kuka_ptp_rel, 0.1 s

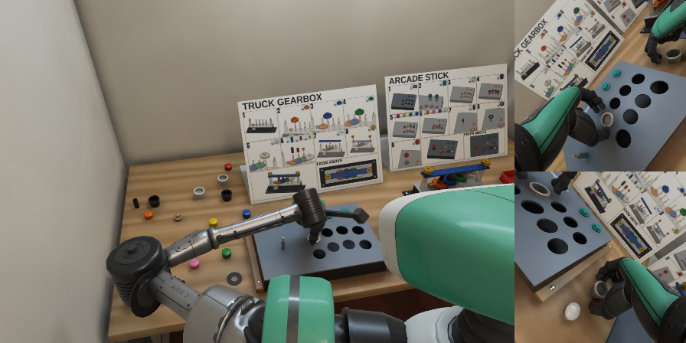R joints 100 42 -108 106 -117 42 -141, 522 -54 14, 0 0 -100, 79 61 0, 47, tips 15 16 124, 24 78 125, 6 78 125, -10 40 66, -21 39 60. L joints 71 64 -70 131 44 -76 65, 465 166 74, 4 0 -100, -100 6 -4, 36, tips 14 -22 124, 24 -74 125, 6 -73 125, -10 -40 62, -22 -40 56. Torso joints 238. Base. Camera -183 212 789, 77 11 -63, 12 -99 -2

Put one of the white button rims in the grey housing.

R: GRIP(45.6)
L: GRIP(35.5)
L: SET_ring({ring_x 0.1, ring_y 0.3, ring_z 1.7})
L: SET_little({little_x -0.5, little_y -0.1, little_z 1.1})
